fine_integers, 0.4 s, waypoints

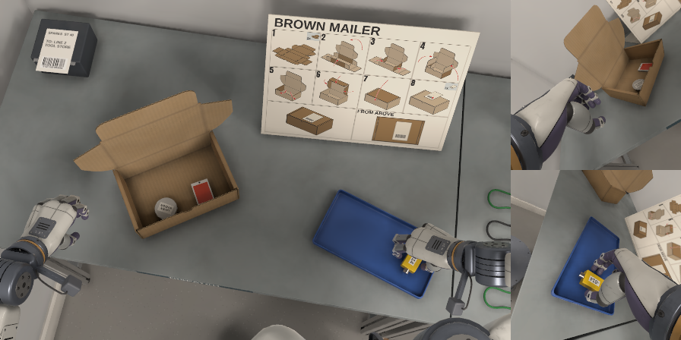R 254 -373 23, 0 0 -100, 78 62 0, 42, tips 15 18 125, 24 75 125, 6 75 125, -10 40 66, -21 39 60. L 494 268 159, 18 -12 -98, -82 53 -21, 26, tips 15 -26 125, 21 -67 126, 4 -67 125, -12 -68 122, -27 -70 109. Camera 129 4 1245, 32 -9 -94, -29 -96 -1
25371,-37268,2309,-13621,-28263,-1,4204,1499,1823,12468,2382,7544,12507,603,7510,12542,-980,4020,6578,-2125,3913,5964,49369,26819,15869,-14441,26613,-2836,2628,1471,-2596,12459,2054,-6721,12579,441,-6728,12549,-1222,-6783,12156,-2734,-6963,10901

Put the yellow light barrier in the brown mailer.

25374,-37250,2319,-13641,-28256,-7,3028,1505,2581,12470,2382,7144,12507,603,7010,12542,-981,4021,6585,-2101,3915,5972,49374,26824,15862,-14438,26615,-2837,2637,1485,-2621,12425,2056,-6714,12581,439,-6720,12552,-1220,-6790,12153,-2741,-6979,10903
